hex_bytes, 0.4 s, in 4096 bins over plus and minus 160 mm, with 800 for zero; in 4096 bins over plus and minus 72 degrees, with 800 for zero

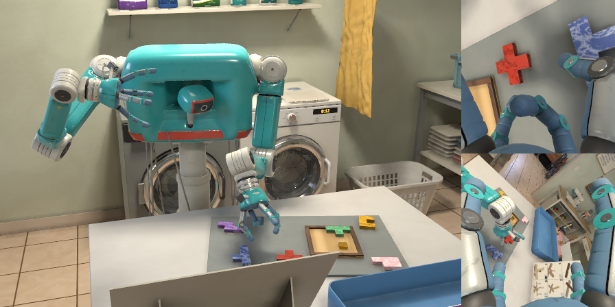R -221 323 1334, 98 19 11, 12 -8 -99, 126, tips 0 -73 123, 72 0 123, 0 72 123, -72 0 123. L 81 695 1267, 28 81 -52, -90 4 -42, 60, tips 0 37 123, 97 0 107, 0 -37 123, 17 0 79. Camera 765, 0 34 94, 100 1 0

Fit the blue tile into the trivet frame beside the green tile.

800800800800800800000800800800800800800800800800800800800763B178DA6BE80298C858800800800800800800800800800800800800
